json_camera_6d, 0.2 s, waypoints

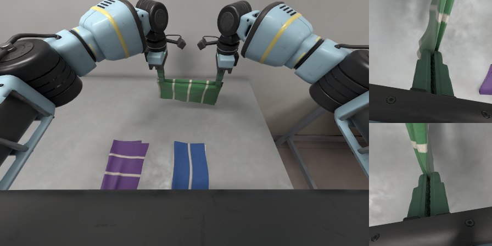R 140 -171 530, 0 58 81, 8 -81 58, 3. L -94 -186 539, -1 58 81, -9 81 -58, 3. Base. Head 0 55. Camera 1309, 0 -57 -82
{"right": {"position": [0.140, -0.171, 0.530], "rotation": [-0.996, -0.067, 0.052, 0.085, -0.812, 0.578], "gripper": 0.003}, "left": {"position": [-0.094, -0.186, 0.539], "rotation": [0.996, 0.080, -0.050, -0.094, 0.810, -0.579], "gripper": 0.003}, "base": [0.000, 0.000, 0.000], "head": [-0.001, 0.960]}

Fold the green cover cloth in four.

{"right": {"position": [0.140, -0.171, 0.530], "rotation": [-0.996, -0.067, 0.053, 0.085, -0.812, 0.578], "gripper": 0.004}, "left": {"position": [-0.095, -0.186, 0.539], "rotation": [0.995, 0.081, -0.050, -0.095, 0.810, -0.579], "gripper": 0.000}, "base": [-0.004, -0.001, 0.000], "head": [0.000, 0.959]}
